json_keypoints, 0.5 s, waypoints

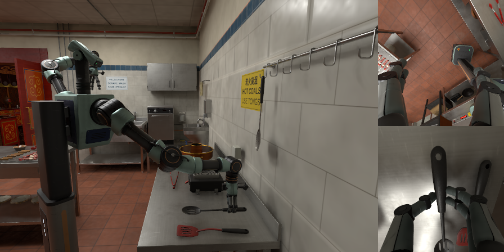R 484 -604 59, 1 1 -100, -72 -69 -1, 15, tips 0 -16 144, 12 16 146, -12 15 146. L 323 497 677, 0 0 -100, 0 -100 0, 126, tips 0 75 145, 12 -74 147, -12 -74 147. Camera -357 -1069 628, 74 66 -15, 67 -75 0
{"right": {"points": [483.0, -604.2, 179.5, 496.4, -591.4, 59.6, 471.0, -615.7, 59.3], "thumb": [0.0, -16.4, 144.3], "index": [11.5, 16.4, 145.8], "middle": [-11.5, 15.3, 145.9]}, "left": {"points": [323.5, 496.8, 797.3, 323.4, 423.7, 677.3, 323.4, 569.8, 677.3], "thumb": [0.0, 75.1, 145.4], "index": [11.5, -74.1, 146.5], "middle": [-11.5, -74.1, 146.5]}}

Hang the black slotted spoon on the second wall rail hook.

{"right": {"points": [443.5, -544.7, 358.3, 444.5, -549.4, 237.9, 430.6, -564.4, 240.1], "thumb": [0.0, 12.9, 127.5], "index": [11.5, -8.4, 134.5], "middle": [-11.5, -8.8, 134.6]}, "left": {"points": [323.6, 496.4, 797.6, 323.5, 423.3, 677.6, 323.4, 569.4, 677.5]}}
